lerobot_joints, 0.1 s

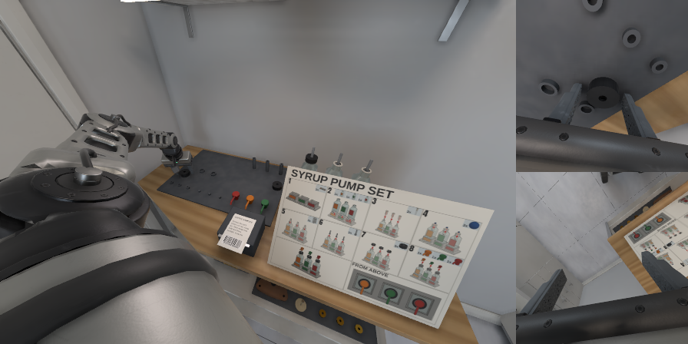R joints -18 131 40 103 -48 94 -145, 371 -284 432, 0 0 -100, 0 100 0, 110. L joints 55 80 -98 42 119 -41 6, 308 750 26, 19 23 -96, -77 63 0, 58. Torso joints 480. Base. Head 44 40. Camera 101 60 544, 55 54 -64, 70 -71 0
{"right_j1.pos": -18.0, "right_j2.pos": 131.4, "right_j3.pos": 39.9, "right_j4.pos": 102.6, "right_j5.pos": -48.5, "right_j6.pos": 94.4, "right_j7.pos": -144.6, "right_grip.pos": 100, "left_j1.pos": 54.9, "left_j2.pos": 79.7, "left_j3.pos": -98.1, "left_j4.pos": 42.4, "left_j5.pos": 118.6, "left_j6.pos": -40.8, "left_j7.pos": 6.2, "left_grip.pos": 53, "t1.pos": 480.4, "forward.pos": 0.0, "left.pos": 0.0, "turn_left.pos": 0.0, "pan.pos": 44.4, "tilt.pos": 39.6}

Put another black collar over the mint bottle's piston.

{"right_j1.pos": -18.1, "right_j2.pos": 131.4, "right_j3.pos": 39.9, "right_j4.pos": 102.6, "right_j5.pos": -48.5, "right_j6.pos": 94.4, "right_j7.pos": -144.6, "right_grip.pos": 100, "left_j1.pos": 58.7, "left_j2.pos": 79.4, "left_j3.pos": -104.4, "left_j4.pos": 42.0, "left_j5.pos": 121.6, "left_j6.pos": -39.9, "left_j7.pos": 5.3, "left_grip.pos": 53, "t1.pos": 480.3, "forward.pos": 0.0, "left.pos": 0.0, "turn_left.pos": 0.0, "pan.pos": 44.3, "tilt.pos": 39.5}
